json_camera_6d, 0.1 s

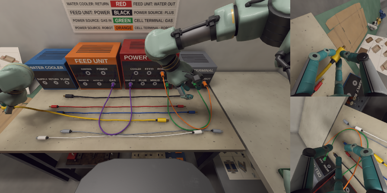R 191 -25 495, 64 54 54, -76 46 45, 36, tips 0 -26 147, 22 13 146, -22 13 146. L -612 42 541, -71 48 51, -70 -52 -49, 15, tips 0 12 144, 15 -8 146, -15 -8 146. Base. Head 0 45. Camera 529, 0 -71 -71
{"right": {"position": [0.191, -0.025, 0.495], "rotation": [0.008, 0.707, -0.707, -0.764, 0.460, 0.452], "gripper": 0.036, "thumb": [0.000, -0.026, 0.147], "index": [0.022, 0.013, 0.146], "middle": [-0.022, 0.013, 0.146]}, "left": {"position": [-0.612, 0.042, 0.541], "rotation": [-0.024, 0.709, -0.705, -0.700, -0.516, -0.495], "gripper": 0.015, "thumb": [0.000, 0.012, 0.144], "index": [0.015, -0.008, 0.146], "middle": [-0.015, -0.008, 0.146]}, "base": [0.000, 0.000, 0.000], "head": [-0.001, 0.780]}

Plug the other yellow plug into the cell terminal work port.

{"right": {"position": [0.129, -0.016, 0.470], "rotation": [0.007, 0.706, -0.708, -0.765, 0.460, 0.451], "gripper": 0.036, "thumb": [0.000, -0.026, 0.147], "index": [0.022, 0.012, 0.147], "middle": [-0.022, 0.013, 0.146]}, "left": {"position": [-0.632, 0.041, 0.523], "rotation": [-0.005, 0.701, -0.713, -0.694, -0.516, -0.503], "gripper": 0.000, "thumb": [0.000, 0.011, 0.143], "index": [-0.004, -0.004, 0.136], "middle": [0.004, -0.003, 0.137]}, "base": [0.000, 0.000, 0.000], "head": [-0.001, 0.779]}
